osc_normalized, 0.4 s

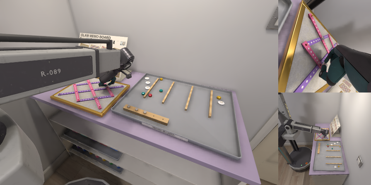R 584 157 42, 28 38 -88, -85 52 -5, 0, tips 18 35 104, 19 59 104, 6 34 79, -8 30 72, -17 31 63. Base. Camera 124 -349 458, 69 42 -58, 51 -86 -1

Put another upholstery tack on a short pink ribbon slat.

[-0.001, 0.004, -0.034, 0.000, 0.000, 0.000, 1.00, 0.000, 0.000, 0.000, 0.000, 0.000, 0.000, 0.000, 0.000, 0.000, 0.000, 0.000, 0.000, 0.000, 0.000, 0.000, 0.000, 0.000, 0.000]
